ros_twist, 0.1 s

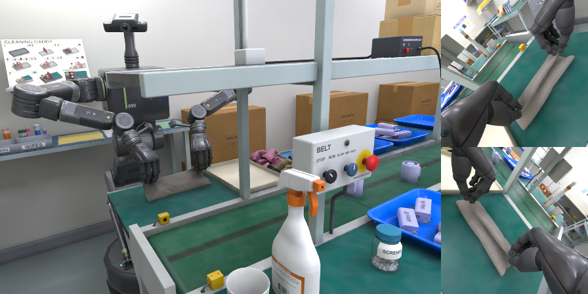R 462 -100 64, -1 0 -100, 92 39 -1, 0, tips 15 41 125, 21 55 125, 4 52 126, -13 47 122, -28 49 109. L 461 90 63, 1 0 -100, -92 39 -1, 0, tips 15 -38 125, 23 -50 126, 4 -49 124, -12 -47 122, -28 -49 109. Base. Camera 1483 -398 461, -83 48 -27, 51 86 -5

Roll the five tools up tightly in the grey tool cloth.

right_twist: {linear: {x: -0.030, y: -0.002, z: -0.024}, angular: {x: 0.00, y: 0.00, z: 0.00}}
right_gripper: {position: 0.000}
right_thumb: {thumb_x: 0.000, thumb_y: 0.000, thumb_z: 0.000}
right_index: {index_x: 0.000, index_y: 0.000, index_z: 0.000}
right_middle: {middle_x: 0.000, middle_y: 0.000, middle_z: 0.000}
right_ring: {ring_x: 0.000, ring_y: 0.000, ring_z: 0.000}
right_little: {little_x: 0.000, little_y: 0.000, little_z: 0.000}
left_twist: {linear: {x: -0.035, y: -0.001, z: -0.024}, angular: {x: 0.00, y: 0.00, z: 0.00}}
left_gripper: {position: 0.000}
left_thumb: {thumb_x: 0.000, thumb_y: 0.000, thumb_z: 0.000}
left_index: {index_x: 0.000, index_y: 0.000, index_z: 0.000}
left_middle: {middle_x: 0.000, middle_y: 0.000, middle_z: 0.000}
left_ring: {ring_x: 0.000, ring_y: 0.000, ring_z: 0.000}
left_little: {little_x: 0.000, little_y: 0.000, little_z: 0.000}
cmd_vel: {linear: {x: 0.000, y: 0.000}, angular: {z: 0.00}}
